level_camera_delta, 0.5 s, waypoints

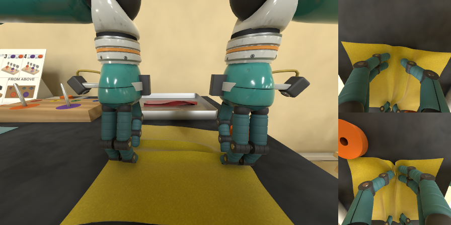R 109 136 171, -1 100 -2, -4 -2 -100, 8, tips 0 -10 146, 12 16 146, -12 15 147. L -73 137 181, 0 100 -2, 6 2 100, 24, tips 0 22 145, 12 -18 147, -12 -21 146. Base. Head 0 20. Camera 154, 0 34 94, 100 0 0

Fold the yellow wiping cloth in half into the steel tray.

R500504499500500500492t500507496i500493498m500492498 L499505501500500500483t500492498i500510497m500507499 B500500500
